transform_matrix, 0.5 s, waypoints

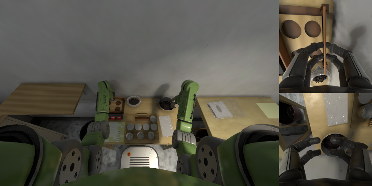R 457 -306 159, -1 0 -100, 8 100 0, 22, tips 18 -19 131, 18 19 131, -18 19 131, -18 -19 131. L 592 264 84, 24 3 -97, 97 -1 24, 0, tips 19 5 145, 18 -10 146, -18 -9 146, -18 6 145. Base. Head 0 55. Camera 105 0 854, 57 0 -82, 0 -100 0
right matrix: -0.997 0.083 -0.005 0.457 0.083 0.997 0.003 -0.306 0.005 0.002 -1.000 0.159; gripper: 0.022; thumb: 0.018 -0.019 0.131; index: 0.018 0.019 0.131; middle: -0.018 0.019 0.131; ring: -0.018 -0.019 0.131
left matrix: 0.001 0.971 0.240 0.592 1.000 -0.009 0.030 0.264 0.031 0.239 -0.970 0.084; gripper: 0.000; thumb: 0.019 0.005 0.145; index: 0.018 -0.010 0.146; middle: -0.018 -0.009 0.146; ring: -0.018 0.006 0.145
base: 0.000 0.000 0.000
head: -0.002 0.959

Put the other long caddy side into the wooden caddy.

right matrix: -0.997 0.083 -0.005 0.457 0.083 0.997 0.004 -0.307 0.006 0.003 -1.000 0.159; gripper: 0.023
left matrix: -0.020 0.981 0.191 0.592 1.000 0.017 0.018 0.264 0.014 0.192 -0.981 0.081; thumb: 0.019 -0.023 0.126; index: 0.018 0.031 0.116; middle: -0.018 0.033 0.114; ring: -0.018 -0.033 0.116
head: -0.006 0.958
